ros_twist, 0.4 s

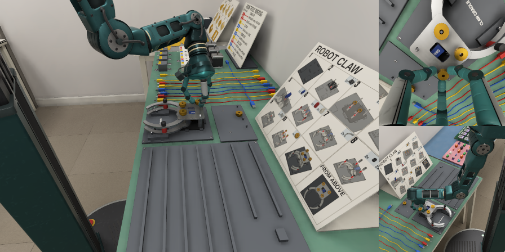R 408 -25 68, 0 0 -100, 25 97 0, 26, tips 0 -21 152, 18 11 152, -19 11 152. Base. Camera 18 -581 446, 43 69 -58, 84 -54 -2

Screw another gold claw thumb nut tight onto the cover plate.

twist: {linear: {x: 0.002, y: 0.005, z: -0.004}, angular: {x: 0.00, y: 0.00, z: 0.00}}
gripper: {position: 0.028}
thumb: {thumb_x: 0.000, thumb_y: 0.000, thumb_z: 0.000}
index: {index_x: 0.000, index_y: 0.000, index_z: 0.000}
middle: {middle_x: 0.000, middle_y: 0.000, middle_z: 0.000}
cmd_vel: {linear: {x: 0.000, y: 0.000}, angular: {z: 0.000}}
